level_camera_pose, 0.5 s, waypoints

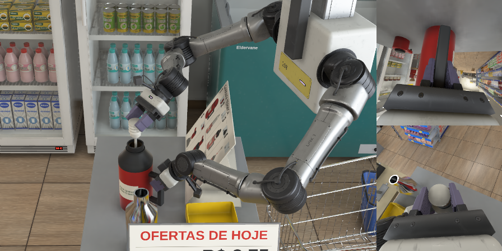R -128 952 1474, -65 57 -50, -61 -1 79, 42. L -54 1154 1428, -58 75 33, -50 0 -87, 22. Base. Camera 1281, 2 54 84, 100 -4 0
R468738618435557450439499579042 L486788607442575533450500413022 B500500500

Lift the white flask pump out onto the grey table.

R467688622434562457446500584032 L486788607442574533450500413000
